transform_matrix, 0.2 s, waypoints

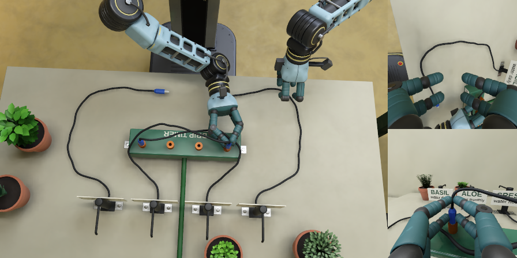R 610 119 104, 98 19 2, 19 -98 -1, 0, tips 19 -7 131, 19 9 132, -19 12 130, -19 -12 130. L 472 275 117, 34 1 -94, 94 0 34, 26, tips 18 21 109, 19 -21 109, -19 -21 109, -19 21 109. Camera 862 32 1058, -28 -1 -96, -4 100 0
right matrix: -0.017 0.191 0.981 0.610 -0.010 -0.982 0.191 0.119 1.000 -0.007 0.018 0.104; gripper: 0.000; thumb: 0.019 -0.007 0.131; index: 0.019 0.009 0.132; middle: -0.019 0.012 0.130; ring: -0.019 -0.012 0.130
left matrix: -0.001 0.939 0.343 0.472 1.000 -0.002 0.010 0.275 0.010 0.343 -0.939 0.117; gripper: 0.026; thumb: 0.018 0.021 0.109; index: 0.019 -0.021 0.109; middle: -0.019 -0.021 0.109; ring: -0.019 0.021 0.109

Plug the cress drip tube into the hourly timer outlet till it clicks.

right matrix: -0.025 0.191 0.981 0.611 -0.001 -0.982 0.191 0.119 1.000 0.004 0.025 0.096; thumb: 0.019 0.027 0.105; index: 0.019 -0.039 0.086; middle: -0.019 -0.033 0.091; ring: -0.019 0.032 0.091
left matrix: -0.001 0.940 0.342 0.473 1.000 -0.002 0.009 0.275 0.009 0.342 -0.940 0.116; index: 0.019 -0.022 0.109
